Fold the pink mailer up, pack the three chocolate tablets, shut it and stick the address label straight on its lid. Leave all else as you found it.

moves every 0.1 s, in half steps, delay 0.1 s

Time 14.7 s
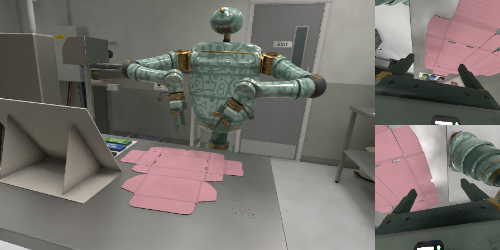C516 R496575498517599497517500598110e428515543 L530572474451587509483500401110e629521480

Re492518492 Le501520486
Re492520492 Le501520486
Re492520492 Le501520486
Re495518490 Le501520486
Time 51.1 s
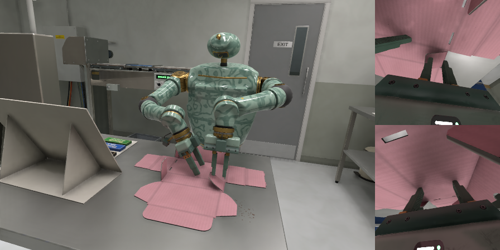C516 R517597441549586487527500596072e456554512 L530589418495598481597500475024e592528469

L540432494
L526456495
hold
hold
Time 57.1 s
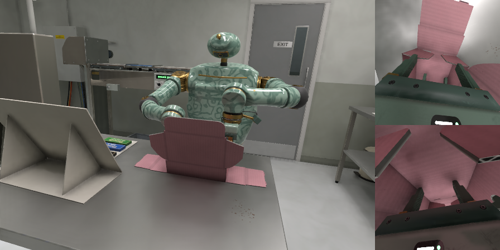C516 R517597441549586487526500596072e456554512 L540583439500600500474500403080e606530468

L500528494
L498524498502500500500
L492524502
L484524503
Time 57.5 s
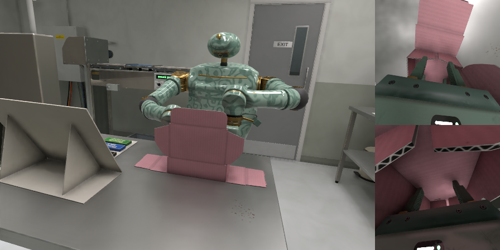C516 R517597441549586486527500596072e456554512 L540584438499600498474498403050e607531468

L486524503
hold
hold
hold
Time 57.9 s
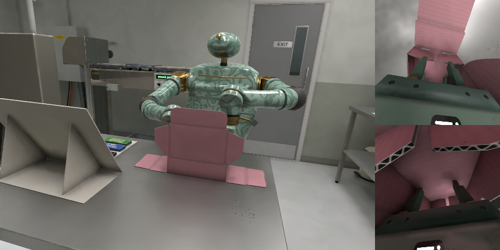C516 R517597441549586486527500596072e456554512 L538584438499600497474497403050e605531468

R498480502500500502460e490482499
R494440504500500502460e480460497
R490408503500502500460
R482410509504504500460
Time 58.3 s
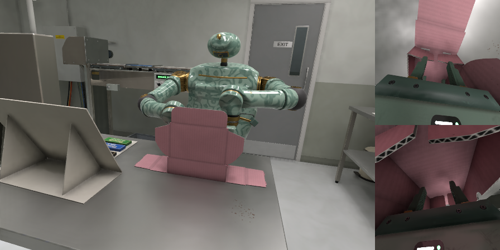C516 R516591441548586486527501596043e454550512 L538584438499600498474498403049e605531468

R455434514512518505468
R427460518520536507500
R405480523526548509500
R393490525527554511500
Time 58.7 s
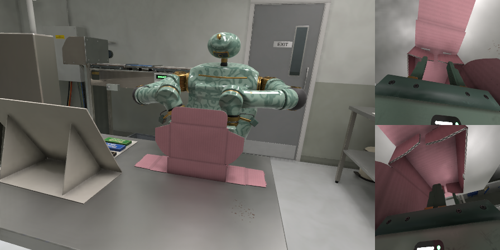C516 R507577445544589486540495592000e447541514 L538584439499600498474498403049e605531468

R389494526529556514500
R391496526529556514500
R399502525527556513500
R409508523523558513500
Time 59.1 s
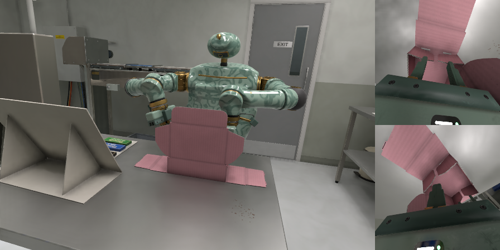C516 R485575451531595489573484567000e437533521 L538584439499600498474498403049e605531468

R421520518517560515500
R433528515511562515500
R441534513509562516500
R441534513509562516500
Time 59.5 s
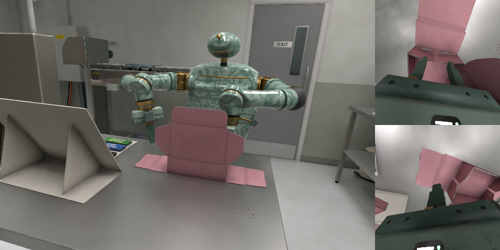C516 R468578455517598490595486527000e431529527 L538584439499600498474498403049e605531468

R443538513509562516500
R447542513507556514500
R457556510507528510500
R470566504508500504500
